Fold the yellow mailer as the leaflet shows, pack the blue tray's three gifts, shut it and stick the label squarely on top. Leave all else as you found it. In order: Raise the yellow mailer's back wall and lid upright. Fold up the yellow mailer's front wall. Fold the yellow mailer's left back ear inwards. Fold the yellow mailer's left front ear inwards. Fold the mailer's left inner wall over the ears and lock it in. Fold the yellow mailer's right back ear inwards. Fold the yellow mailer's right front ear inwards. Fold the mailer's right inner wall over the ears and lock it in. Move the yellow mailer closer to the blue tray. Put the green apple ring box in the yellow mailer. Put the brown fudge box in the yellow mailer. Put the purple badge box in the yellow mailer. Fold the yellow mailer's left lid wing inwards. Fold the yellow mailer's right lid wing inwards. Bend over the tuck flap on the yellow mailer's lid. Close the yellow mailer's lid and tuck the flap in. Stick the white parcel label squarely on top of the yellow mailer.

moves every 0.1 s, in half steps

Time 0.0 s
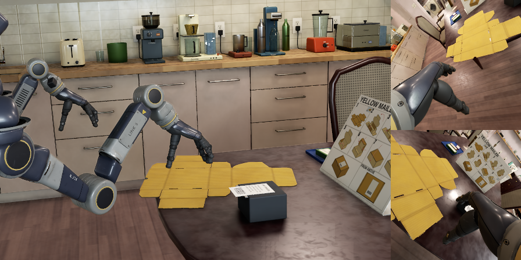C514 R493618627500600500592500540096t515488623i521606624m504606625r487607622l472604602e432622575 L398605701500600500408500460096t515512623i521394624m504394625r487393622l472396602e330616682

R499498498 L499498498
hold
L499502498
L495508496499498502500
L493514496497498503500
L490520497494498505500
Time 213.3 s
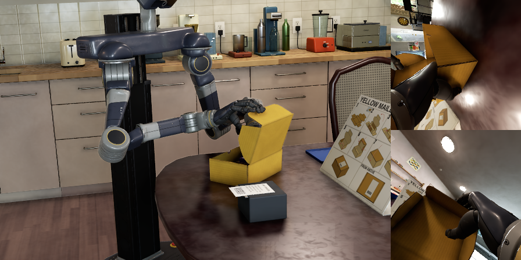C514 R548605688581544460539410481074t515504624i521593625m504592625r487591621l472591609e433615668 L563650718557574465563488577003t514463624i521445625m505446625r488447622l472448609e522639816

R455530535514498529500e482498499
R463532529516500532500m501498500l500502499e493494496
R472532523515500534500i500495501
R484530512515500534500m500497500
R499528502514500529500m500496500
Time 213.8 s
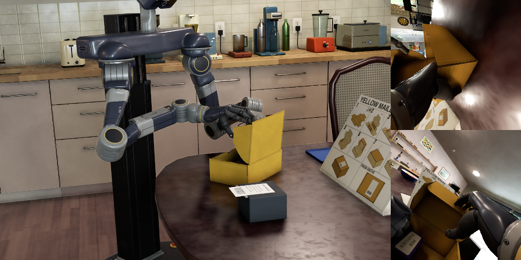C514 R540613693565569469562428469073t515503624i521588626m504595625r487591621l473590609e432613666 L563650718557574465563488577003t514463624i521445625m505446625r488447622l472448609e522639816

R506498502514500529500t500509500i500494499m500490500r500491500l500493500
R501448511514500531500t500513500i500492499m500488500r500488500l500490500e574452476
R499424516515500534500i500492499m500488500r500489500l500494500e591434472
R505434512517500534500t500504500i500495500m500495500r500495500l499498500e585432479
R510448501517498534500t500502500m500495500 L501502502t504478492i500511496m500504498r500503499
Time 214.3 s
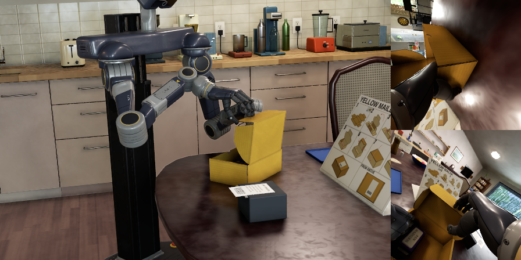C514 R540601695542589480579454460049t515515624i521578625m504581625r488579621l472581609e449601661 L563650718557574465563488577004t514463624i521445625m505445625r488447622l472448609e522639816

R512454495517498536500t501502500m500499500 L503488503t500501500i500501500m500501500r500501500
R515454492517500536500t501511499i500494500m500497500l500499500 L503480503t500502500i500499500m500499500r500499500l500498500
R514454494517500534500t501519497i500490499m500495500 Lt499502500i499498500m500498500r500497500l500497500
R519456493517502534500t500497500i500502500m500498500 L497492503t499502499i499496499m500496499r500495500l500495500
R530456490517504534500 Lt500506499i500492499m500492500r501492499l500491500
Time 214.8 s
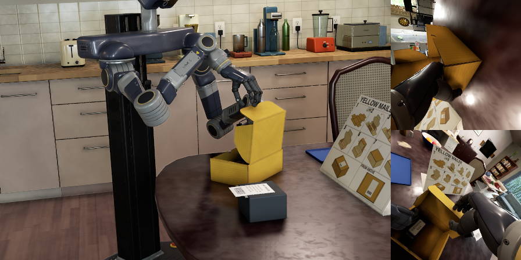C514 R544589693510599495589489455037t515524623i521574625m504576625r488579621l472580609e466584661 L563647718557574465563488576012t514468624i520441625m505442624r487443622l472444609e524638816

R542460485515504527500 L491476508t500513499i500485499m500486500r501488499l500482500
R548468479509504519500 L482438520t501511500i501488500m500486501l500487501
R550478471504502509500e529460515 L468414532m499492500r499489500l500490500
R550490465501502498500 L456414543499498502500t500502500m499497500l500495500
R539498467498502493500 L463430554500494508500
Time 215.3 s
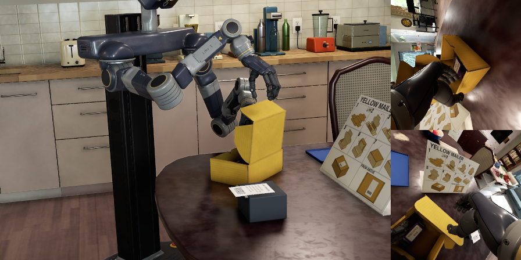C514 R557582686498600502588502453046t515516624i521578625m504577625r488579621l472580609e476572665 L556630726556575465563489577037t515479624i521428625m504427625r487427621l472426609e529636817

R518500480 L491452568502486515500
R506500493 L514468579502480523500
L527478585502476528500
L528486575503480526500
L521492550501486517500
